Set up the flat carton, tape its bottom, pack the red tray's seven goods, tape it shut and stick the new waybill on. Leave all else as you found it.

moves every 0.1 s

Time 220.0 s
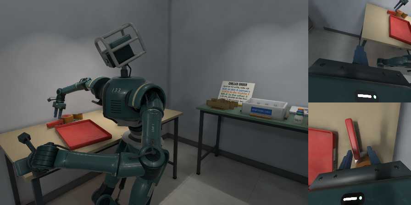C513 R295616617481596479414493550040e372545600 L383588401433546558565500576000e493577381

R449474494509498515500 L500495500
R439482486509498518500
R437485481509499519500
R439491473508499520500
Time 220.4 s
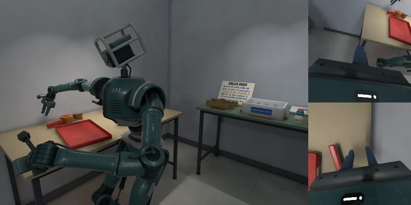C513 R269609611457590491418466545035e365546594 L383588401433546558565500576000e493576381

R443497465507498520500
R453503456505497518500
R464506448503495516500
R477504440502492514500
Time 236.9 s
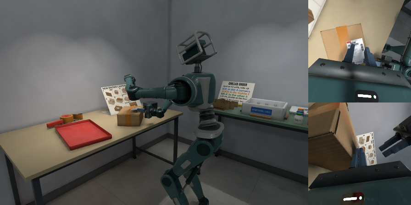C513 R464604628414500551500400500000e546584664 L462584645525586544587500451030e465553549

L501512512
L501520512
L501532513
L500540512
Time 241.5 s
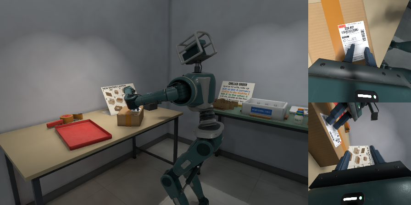C513 R483584653400500498500400500060e592553697 L461605634524586544587500451030e464565537

L499497486
L500501487
L499506491
L499506496
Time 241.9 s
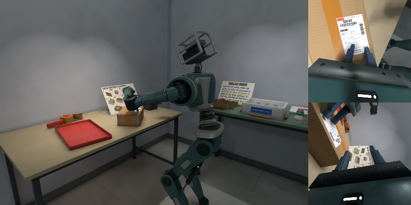C513 R483584653400500498500400500060e592553697 L461606630525586545587500451030e463565532

hold
hold
hold
L500495499
L500484498
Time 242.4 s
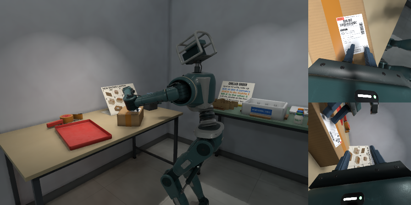C513 R483584653400501498499400500060e592553697 L461604629525586544587500451030e463565531

L501467496
L504456491500500500530
L508456479
L512461467
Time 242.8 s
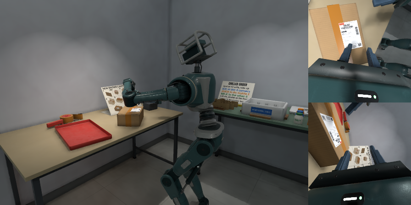C513 R483584653400500498500400500060e592553697 L463587623524586544587500451049e461558527

L515466460
L515468460
L512476469
L508484479
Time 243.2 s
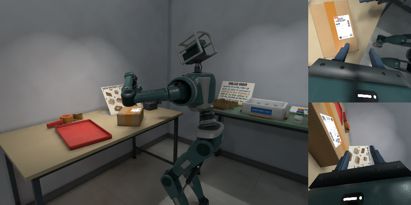C513 R483584653400500498500400500060e592553697 L469575608524586544587500452060e461553513

L504493490
L502498497
hold
hold
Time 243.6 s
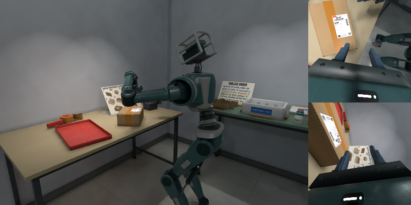C513 R483584653400500498500400500060e592553697 L469574606525586544587500451060e461552511

hold
hold
hold
hold
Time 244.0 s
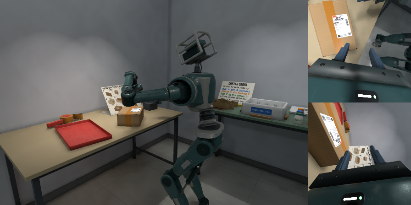C513 R483584653400500498500400500060e592553697 L469574606525586544587500451060e461552511

hold
hold
hold
hold
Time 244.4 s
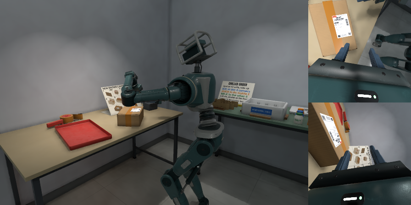C513 R483584653400500498500400500060e592553697 L469574606525586544587500451060e461552511

done
